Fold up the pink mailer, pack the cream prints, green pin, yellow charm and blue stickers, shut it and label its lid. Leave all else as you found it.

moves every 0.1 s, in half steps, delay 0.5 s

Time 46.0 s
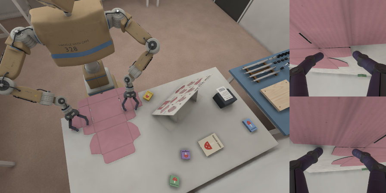C561 R395754327543576452582489556060t500461645i500538646e316668357 L480753362503576435598511517060t500539646i500463646e518667436

R495504516 L485504511502500502500
R491504511 L487504511t500499500
R489504511t500501500 L489504511
R491504509 L491504509
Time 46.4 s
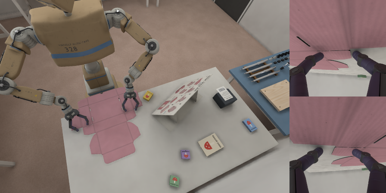C561 R395754328543576451582490556061t500461646i500538646e317668357 L480754362503576435598510517060t500539646i500463646e517668436

R493504507 L493504507
Lt500498500
L496504506
Rt500499500
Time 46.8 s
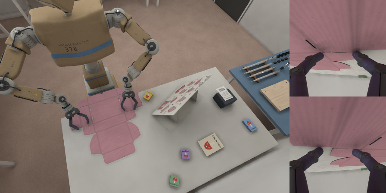C561 R395754330543576451582490556060t500461646i500538646e316669357 L477754364503576436598511517060t500539646i500463646e517669436

hold
R498504506
R497504508t500498500 L495504508
R495504512 L495504512
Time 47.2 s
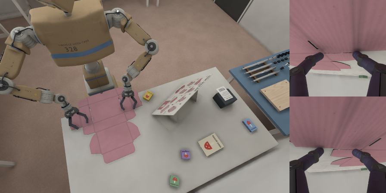C561 R393754331543576451582490556059t500463646i500538646e315669357 L476754365503577436598511517060t500539646i500463646e517669436

R495504512502500500500 L495504514t500498500
R495504512 L495504512e500498500
R495504510 L495504508e498496498
hold
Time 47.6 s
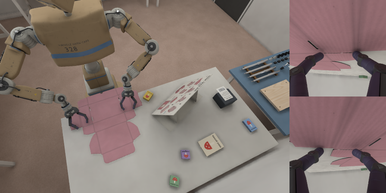C561 R393754332543576451582490556059t500462646i500538646e315669357 L476754365503577436598511517060t500539646i500463646e517669436

hold
hold
R500490504 L498492504
R500480500502500496500 L495480508500502500500t500501500
